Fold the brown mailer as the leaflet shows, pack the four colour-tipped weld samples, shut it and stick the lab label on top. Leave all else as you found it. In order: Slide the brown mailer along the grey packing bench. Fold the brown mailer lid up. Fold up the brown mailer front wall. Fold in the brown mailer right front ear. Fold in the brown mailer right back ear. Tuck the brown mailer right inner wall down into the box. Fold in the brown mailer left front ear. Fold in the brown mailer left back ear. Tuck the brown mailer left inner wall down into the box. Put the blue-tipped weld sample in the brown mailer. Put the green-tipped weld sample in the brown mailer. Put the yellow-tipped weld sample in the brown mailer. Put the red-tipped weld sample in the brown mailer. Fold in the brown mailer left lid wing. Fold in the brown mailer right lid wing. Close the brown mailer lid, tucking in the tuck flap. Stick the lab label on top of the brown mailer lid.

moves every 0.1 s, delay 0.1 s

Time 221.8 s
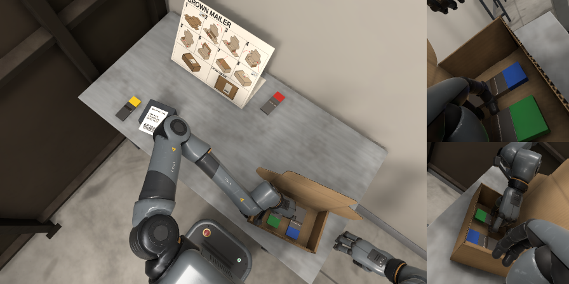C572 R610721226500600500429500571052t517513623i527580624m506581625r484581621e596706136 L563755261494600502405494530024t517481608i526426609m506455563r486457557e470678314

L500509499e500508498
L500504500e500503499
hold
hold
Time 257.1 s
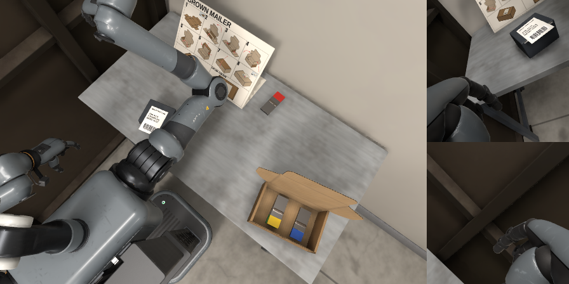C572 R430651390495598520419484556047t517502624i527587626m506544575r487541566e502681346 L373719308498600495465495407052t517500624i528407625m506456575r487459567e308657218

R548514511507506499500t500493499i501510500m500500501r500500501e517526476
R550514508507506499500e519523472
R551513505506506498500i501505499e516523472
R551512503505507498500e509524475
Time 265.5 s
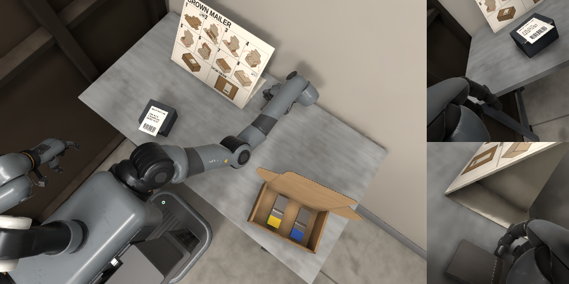C572 R571756378503600496443504582035t517510613i527578615m506544575r487540567e519702307 L373719308498600495465495407052t517500624i528407625m506456575r487459567e308658218

R499505501i501511502
Ri501512502
hold
R500505500i501510501
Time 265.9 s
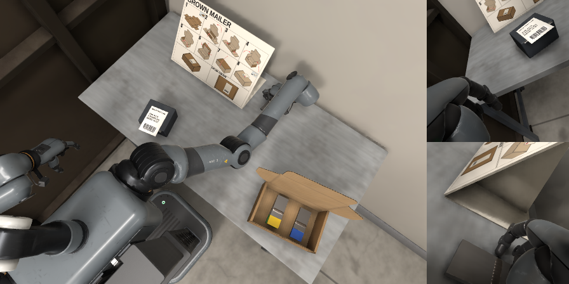C572 R571756378502600496443504582037t517510613i527583616m506544575r487540567e519703307 L373719308498600495465495407052t517500624i528407625m506456575r487459567e308658218

Ri501510501
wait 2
R500505501500500500500t500502500i500499501
R500505501502500501500t500508499i499491499m500500499r500500498
R500505500503500502500t501515498i499484497m500500497r500500497
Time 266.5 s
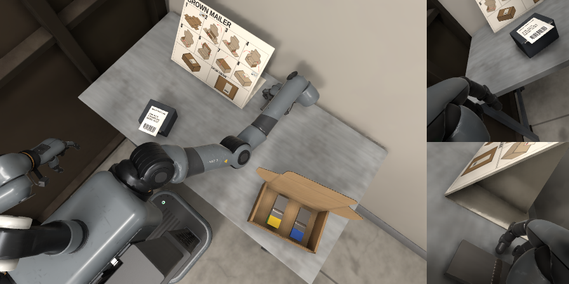C572 R571756379501600498442502582034t517513613i527582615m506544574r487540566e519703307 L373719308498600495465495407052t517500624i528407625m506456575r487459567e308658218

R501504499503500502500t501518497i498480495r500500497
R501502499m500500497r500500497
R501501499501501501500t501512497i499489496m500500497r500500497
Rt501510497m500500497r500500497
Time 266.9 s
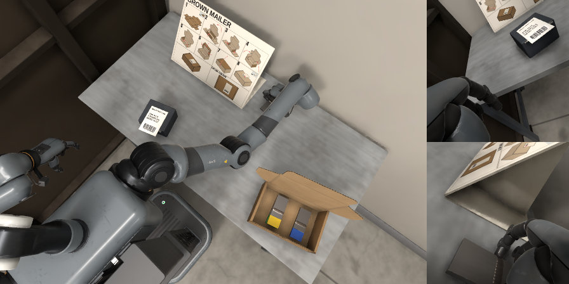C572 R571757378499600501443498582023t517519612i526574614m506544570r487541562e519703307 L373719308498600495465495407052t517500624i528407625m506456575r487459567e308657218

R501501500500500500500i499490496m500500497r500500497
Rt502508498m500500497
Rt502507498i500492497m500500497r500501497
R500501500t502510498i499489497m500500497
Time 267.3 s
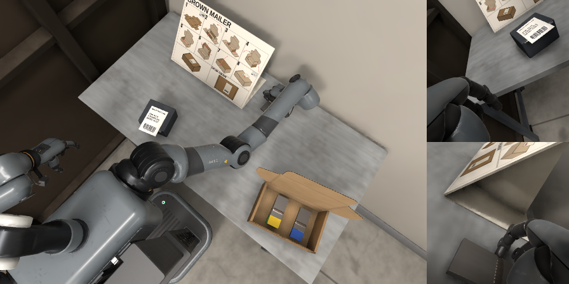C572 R571757378499600501443498582024t517519611i526575613m506544566r487541559e519703307 L373719308498600495465495407052t517500624i528407625m506456575r487459567e308657218

Ri499488496m500500497
R500502500t501511498m500501498r500501499
R500503500t502511497
Ri499488496r500501499
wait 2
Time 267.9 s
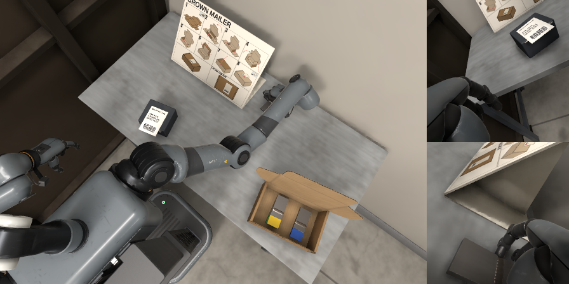C572 R571757378499600502443498582024t517519610i526574612m506545564r486543556e519703307 L373719308498600495465495407052t517500624i528407625m506456575r487459567e308657218

hold
hold
R500503500
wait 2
R500498500
R500495500
R500489500
R500482500
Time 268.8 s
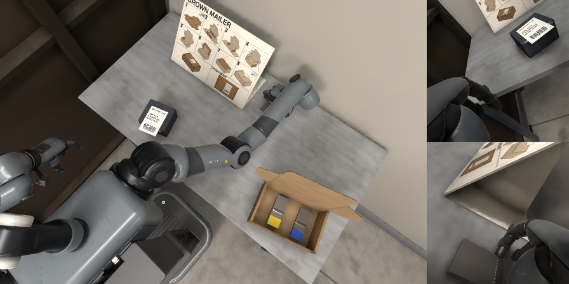C572 R571756379499600501443498582024t517519611i526574612m506545564r486543556e519703306 L373719308498600495465494407052t517500624i528407625m506456575r487459567e308658218

R499475499
R500467500501500500500
R504458502503499503500
R507450505506498506500
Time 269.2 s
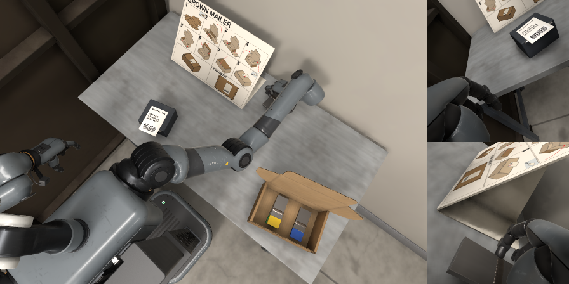C572 R572742379497600503443496582024t517519611i526574612m506545564r486543556e521700305 L373719308498600495465495407052t517500624i528407625m506456575r487459567e308657218

R507448507508497507500
R504447507508497507500
R500447506508498506500
R497447506509498505500
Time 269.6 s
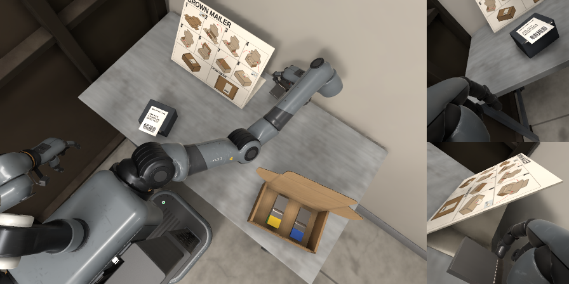C572 R573720383487598515441480578024t517519611i526574612m506545564r486543556e525690309 L373719308498600495465495407052t517500624i528407625m506456575r487459567e308657218

R492448507508497504500
R487450507508496503500
R481452507508496502500e503496494
R476454506507497501500e504499490
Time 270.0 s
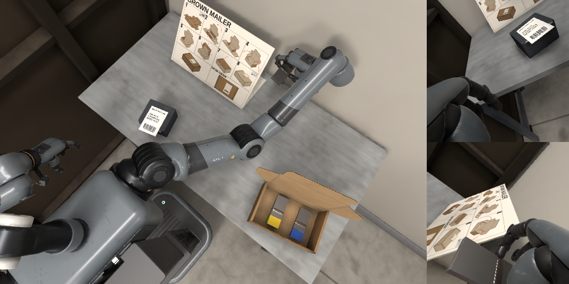C572 R568699386482595527438468572024t517519611i526574612m506545564r486543556e527686309 L373719308498600495465494407052t517500624i528407625m506456575r487459567e308658218

R470457505507496501500e504500486
R465461504507495500500e502504489
R460465504505495498500
R457468504505494498500
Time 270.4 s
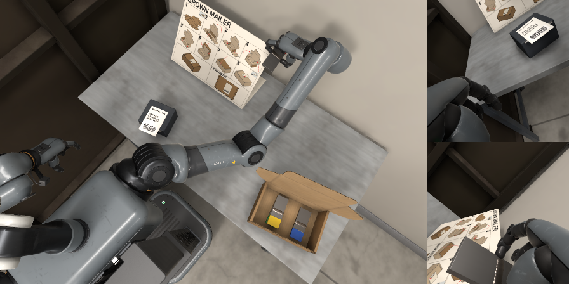C572 R554682389482592534433463565024t517519611i526574612m506545564r486543556e527688305 L373719308498600495465495407052t517500624i528407625m506456575r487459567e308658218

R454473503504493497500
R452477501503493496500
R450480500502493496500
R449483499502493495500
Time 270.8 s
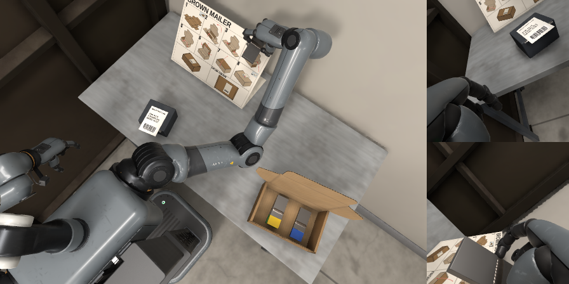C572 R534671391484592537425465556024t517519611i526574612m506545564r486543556e526692305 L373719308498600495465494407052t517500624i528407625m506456575r487459567e308657218

R449486499501492495500
R448488498500491495500
R448490497500491495500
R448493496500490494500
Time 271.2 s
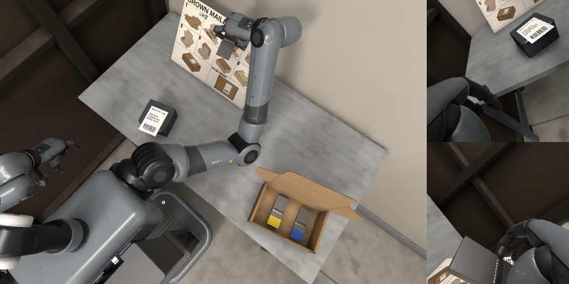C572 R511667391488593536416472546024t517519611i526574612m506545564r486543556e524693307 L373719308498600495465494407052t517500624i528407625m506456575r487459567e308658218

R447495495499490494500e500495506
R447496494499489494500e501492507
R448497492498488494500
R448498492498488495500
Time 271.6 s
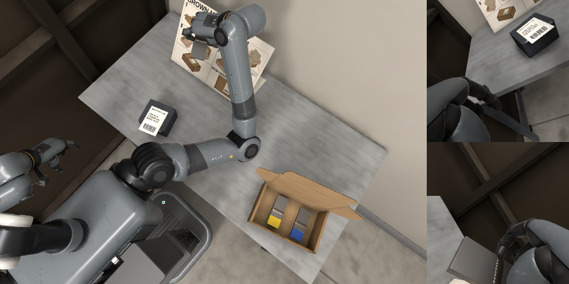C572 R488665389492594532407481532024t517519611i526574612m506545564r486543556e524690311 L373719308498600495465495407052t517500624i528407625m506456575r487459567e308658218

R449499491498488495500
R449499490497487495500
R449500489496486495500
R449500488496485495500
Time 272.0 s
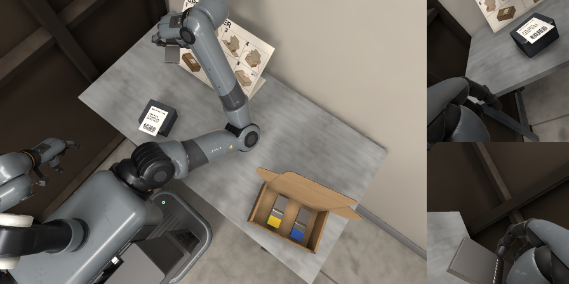C572 R466666385494596526401490513024t517519611i526574612m506545564r486543556e523684319 L373719308498600495465495407052t517500624i528407625m506456575r487459567e308657218

R450500487496485495500e495478521
R451499486496484496500e493475522
R452498484495483496500e491474523
R452496483495483497500
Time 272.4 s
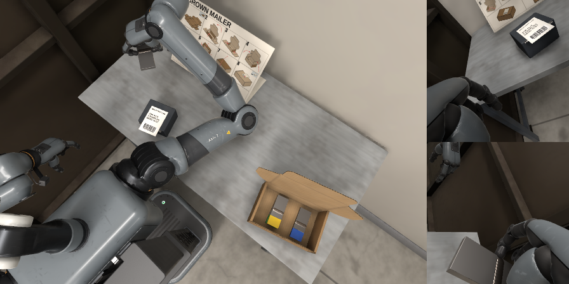C572 R444666379496598519401498490024t517519611i526574612m506545564r486543556e520674329 L373719308498600495465495407052t517500624i528407625m506456575r487459567e308658218

R452494482495484497500
R453491480494484497500
R455487479493485498500
R457482479493486498500
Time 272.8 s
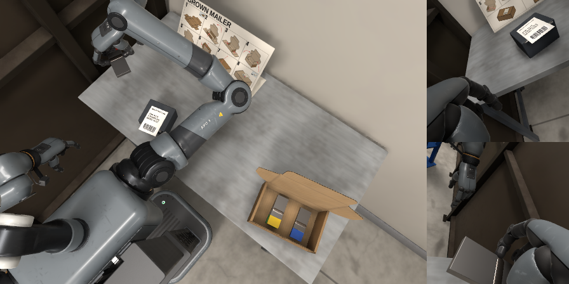C572 R423663371498600509406501466024t517519611i526574612m506545564r486543556e512658339 L373719308498600495465495407052t517500624i528407625m506456575r487459567e308658218

R459477479493489498500
R462474481494492498500
R477482488496496500500
R492492495
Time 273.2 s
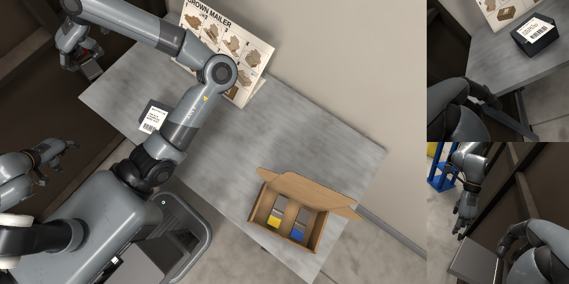C572 R408655363501600501411501454024t517519611i526574612m506545564r486543556e502639342 L373719308498600495465495407052t517500624i528407625m506456575r487459567e308658218

R501497500
hold
hold
hold
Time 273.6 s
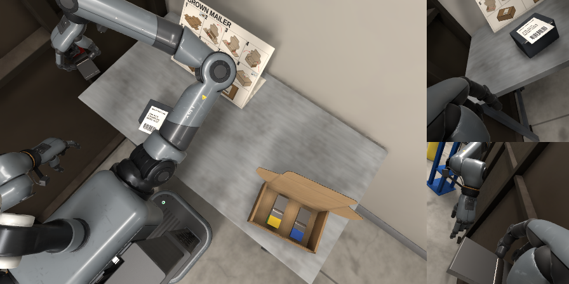C572 R408655363500600500411500454024t517519611i526574612m506545564r486543556e502639342 L373719308498600495465494407052t517500624i528407625m506456575r487459567e308658218

hold
R500497498
hold
hold
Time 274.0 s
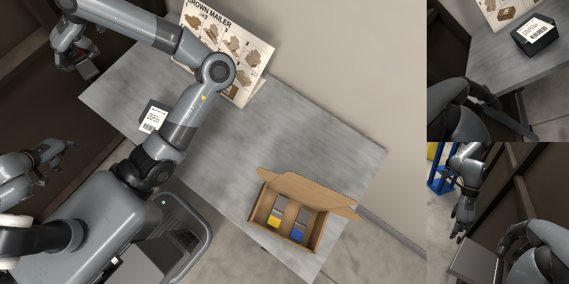C572 R408654363500600500411500454024t517519611i526574612m506545564r486543556e502639342 L373719308498600495465495407052t517500624i528407625m506456575r487459567e308658218

hold
hold
B498500499
R500499500 B490500497
B480500493
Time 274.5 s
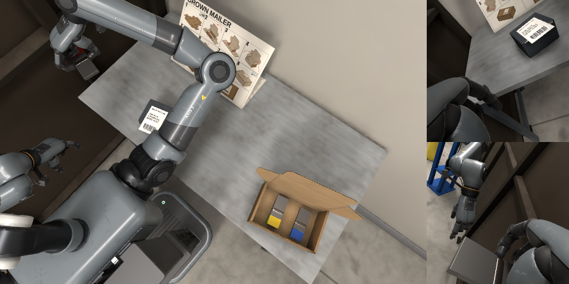C572 R408654363500600500411500454024t517519611i526574612m506545564r486543556e503639341 L373720308498600495465495407052t517500624i528407625m506456575r487459567e309658218

B469500489
B460501485
B451501482
B444501481
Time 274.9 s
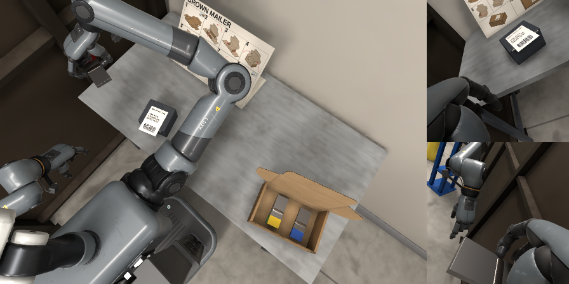C572 R423655354500600500409500458024t517519611i526574612m506545564r486543556e520639327 L386720300498600495461495408052t517500624i528407625m506456575r487459567e320658211

B439501481
B435501478
B433502477
B433502477
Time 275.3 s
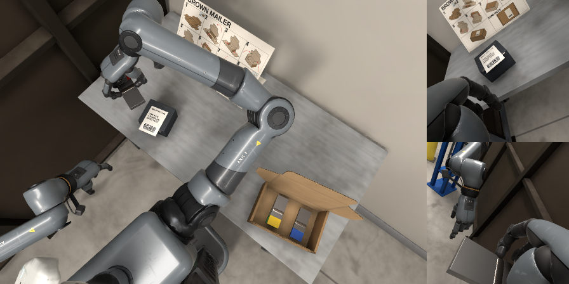C572 R450655335500600500407500463024t517519611i526574612m506545564r486543556e545639301 L410720284497600495456495411052t517500624i528407625m506456575r487459567e339658199

R501498499 B434502478
Rt503511497i499488495 B436501481
B442501482
R498499500500500499500 B448501483
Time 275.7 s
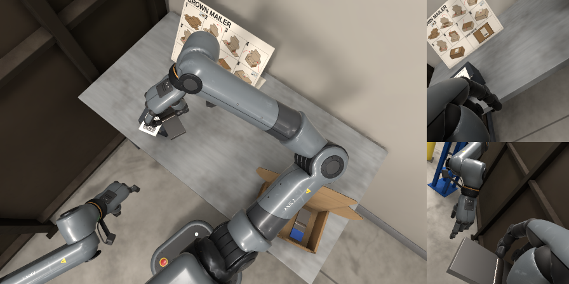C572 R477654314499600500405499470024t517519611i526574612m506545564r486543556e568639275 L433719265497600495450494414052t517500624i528407625m506456575r487459567e356658186

R498499501 B456501485
B465501489
B475500493
B486500496
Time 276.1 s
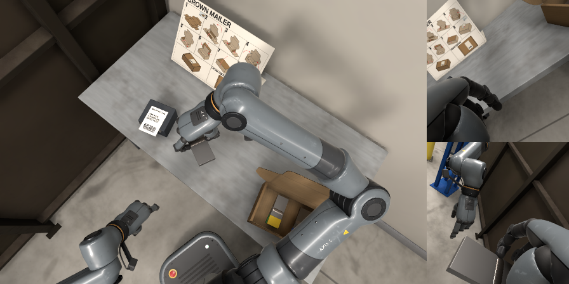C572 R493654299500600500403500474024t518519611i526574612m506545564r486543556e581639259 L448719253497600496446495416052t517500624i528407625m506456575r487459567e365658178

B495500498
B500500493
B500500484
B499500472
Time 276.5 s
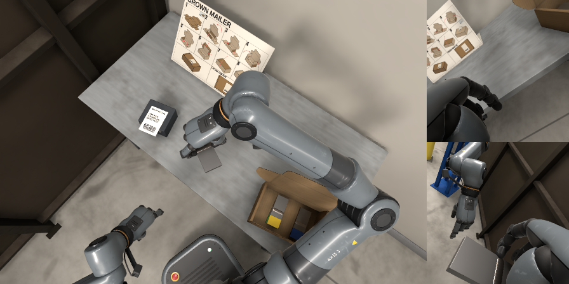C572 R495654298500600500403500475024t518519611i526574612m506545564r486543556e583639256 L449720252497600496445495417052t517500624i528407625m506456575r487459567e366658179

B498500463
L503499499 B498500455
B498500449
R500499500 B497500442
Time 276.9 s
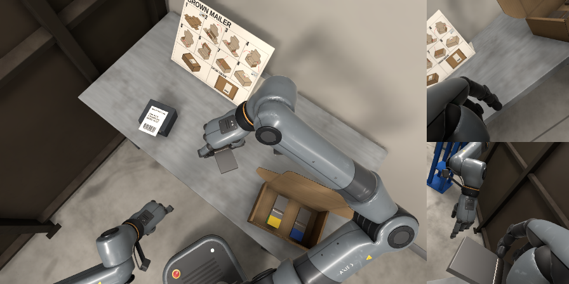C572 R511654296500600500401500486024t518519611i526574612m506545564r486543556e594639243 L460719256496600496436495423052t517500624i528407625m506456575r487459567e369658195

B497500436
B497500430
B496500425
R501498499 B496500421
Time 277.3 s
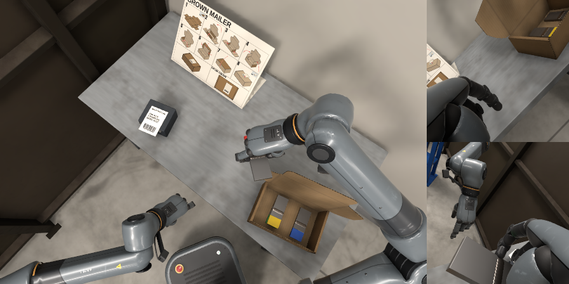C572 R536654289500600500400500506024t518519611i526574612m506545564r486543556e608639220 L478720260496600497422495437052t517500624i528407625m506456575r487459567e378658218

B496500419
B496501418
B496501417
B496501418
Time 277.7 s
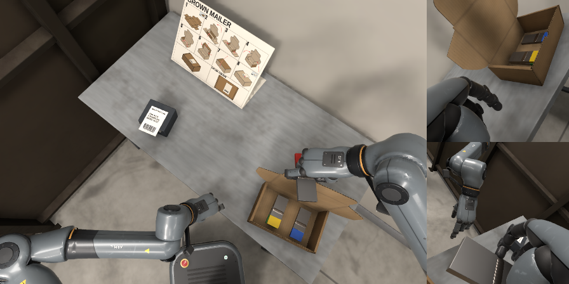C572 R565654273500600500405500530024t518519611i526574612m506545564r486543556e618639189 L501720259495600498409495458052t517500624i528407625m506456575r487459567e394658243

B496501420
B497501424
B497501427
B497501432
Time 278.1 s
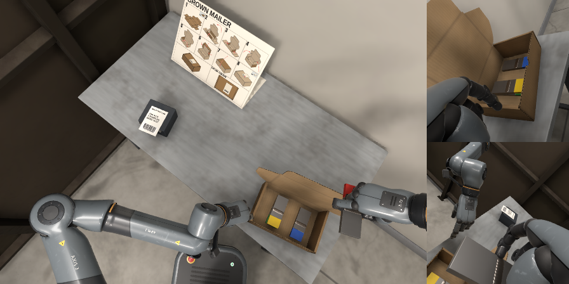C572 R588654252500600500414500551024t518519611i526574612m506545564r486543556e620639158 L523719253495600499402494481052t517500624i528407625m506456575r487459567e415658263

B497501438
Rt501512498i499489496 B497501445
B497500452
R498498500 B498500460
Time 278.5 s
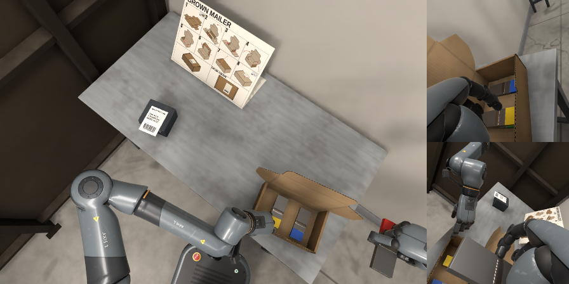C572 R602654232500600500425500566024t517519611i526574612m506545564r486543556e617639135 L539719245494600500400494499052t517500624i528407625m506456575r487459567e433658274

B499500469
B499500478
R499499502 L499500501 B500500487
hold
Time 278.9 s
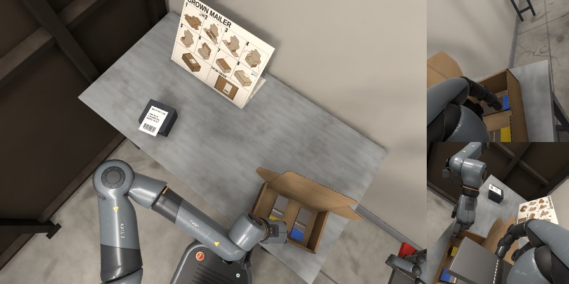C572 R608654222500600500431500572024t517519611i526574612m506545564r486543556e614639126 L545720240494600501400494507052t517500624i528407625m506456575r487459567e441658277

hold
hold
hold
R499498499 L499499499
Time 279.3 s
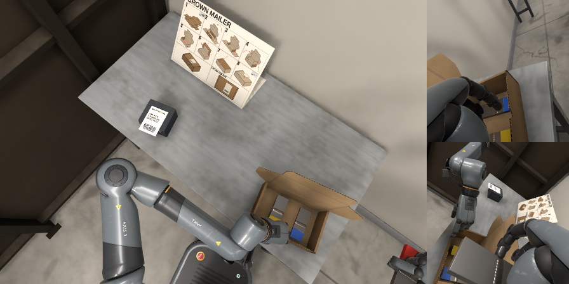C572 R608655222500600500431500573024t517519611i526574612m506545564r486543556e614639126 L545720240495600501400495508052t517500624i528407625m506456575r487459567e441658278

hold
L499500500
hold
hold
hold
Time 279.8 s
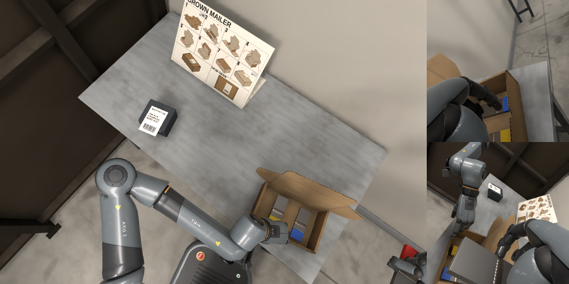C572 R608654222500600500431500573024t517519611i526574612m506545564r486543556e614639126 L545719240495600501400495508052t517500624i528407625m506456575r487459567e441658277

hold
Lt500502500i500497500m500500507r500501502
Lt500506500i501492500m500491528r500501518
Lt500510499i501492500m500465545r499484543
Lt501510498i501491498m500441539r497452550
Lm500448519r495440533
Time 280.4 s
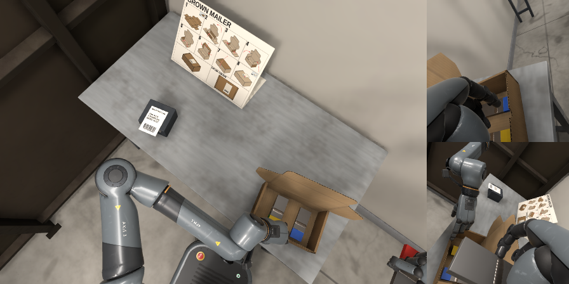C572 R608654222500600500431500573024t517519611i526574612m506545564r486543556e614639126 L545720240495600501400495508075t516508623i529399625m506436615r487454601e441658277

Lt500503499r496456510
Lm500489499r498480499
Li500499500r499489498
hold
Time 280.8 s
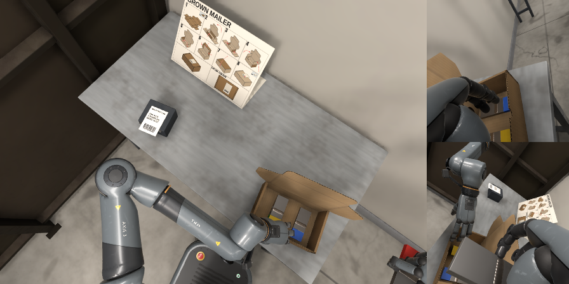C572 R608654222500600500431500573024t517519611i526574612m506545564r486543556e614639126 L545719240495600501400495508096t517513622i529394623m506394625r483399622e441658277

R499501499 L499500501499500500500t500491502i499506502m500503500r500501499
R496517495504500502500 L499499512494497500500t500486502i499513502m500509500r501510500
R492537491508501504500 L499498525488493499500t500483501i499515501m500512500r501512500
R492548493509500505500 L497497529485491499500t500488500i499510499m500512500r501512500
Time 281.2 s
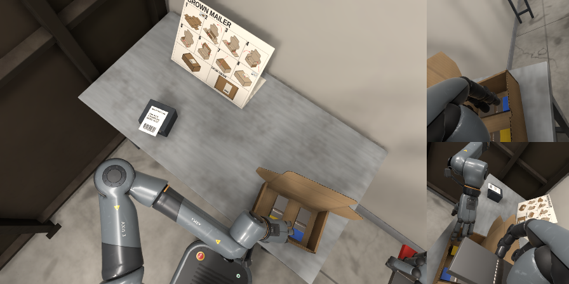C572 R606660221498600504431496573024t517519611i526574612m506545564r486543556e615649121 L545719244495600494400495505084t517502624i528404625m506399624r483402621e437657277

R492549498508497505500e497537480 L494498528485490499500t500496500i499507499m500512500r501510500
R492549505507495505500e497522489 L490499526485489499500t500497500m500505500r500505500
R491548511506494505500e499511496 L486500524486488499500m500505500r500503500
R488545516505495504500e501499502 L483501521487487499500t500494500i500502500m500499500
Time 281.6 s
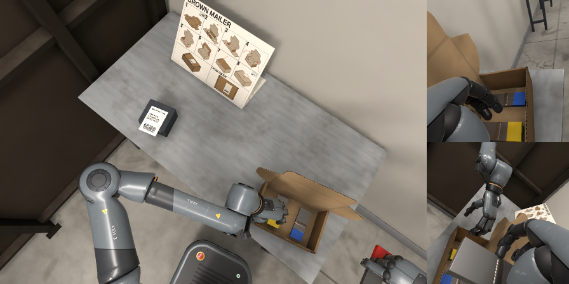C572 R603682222491598515429483568024t517519611i526574612m506545564r486543556e614660116 L543718255499596472401496490065t517494624i527413624m506411624r484413621e429656274

R485541519503496504500e504487510 L481502517488487499500t500499500i500501500m500502500
R485531517e505481515 L483502512491489499500t500501500
R488520514500499501500e504479515 L488501509494492498500
R489515512500499501500e502475516 L490502507495493498500
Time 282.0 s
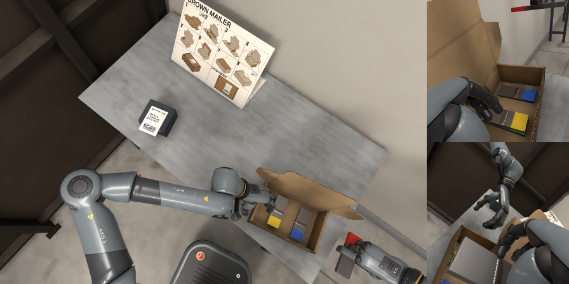C572 R597699230485597517426478564024t517519611i526574612m506545564r486543556e616653122 L536719261507590457404495473062t517492624i527414624m506413624r484414621e420656270

R489513511500499501500t503512496e498458524 L491501506496494499500
R492513511500500500500e490441530 L491501506496494499500
R492512512499501499500e489449533 L490501507496493498500
R489513513498501499500e493470532 L490502506496493498500
